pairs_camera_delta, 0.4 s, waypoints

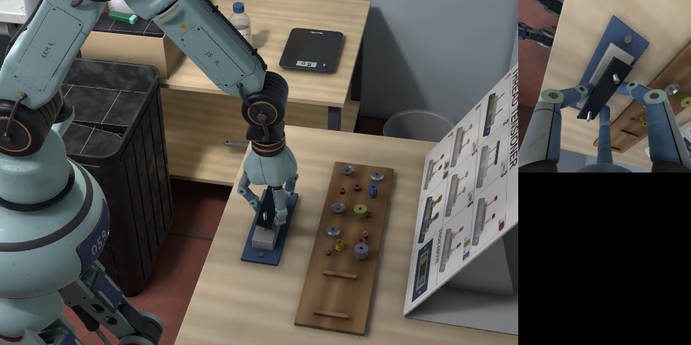R 26 66 1603, 6 75 66, 97 10 -21, 38, tips 0 -26 146, 24 14 147, -24 14 147. Base. Camera 1182, -4 -74 -67

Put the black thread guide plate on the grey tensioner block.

position x=+0 y=+7 z=+7 rotation rx=+0.3 ry=-0.7 rz=+0.8 grip=-1 thumb thumb_x=+0 thumb_y=+0 thumb_z=+1 index index_x=+0 index_y=+0 index_z=+0 middle middle_x=+0 middle_y=+0 middle_z=+0 | base forward=+0 left=+0 turn_left=+0.0
